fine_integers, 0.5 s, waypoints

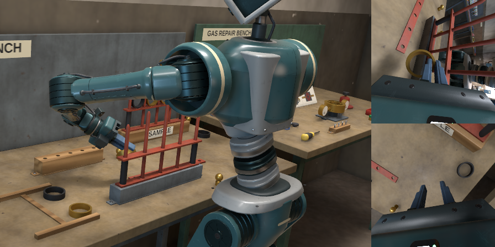R 511 -477 153, 18 18 -97, 70 -71 0, 34. L 396 79 133, -51 -70 -50, -70 0 71, 8. Base. Camera -728 1134 700, 62 -73 -29, -73 -67 12
51070,-47749,15260,-27903,-11493,-3631,3443,39570,7894,13316,17094,-12092,-121,850,0,0,0

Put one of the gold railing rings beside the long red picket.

51071,-47729,15284,-27899,-11492,-3637,3443,38640,-1370,19601,15326,-7313,-5012,38,-13,-20,3
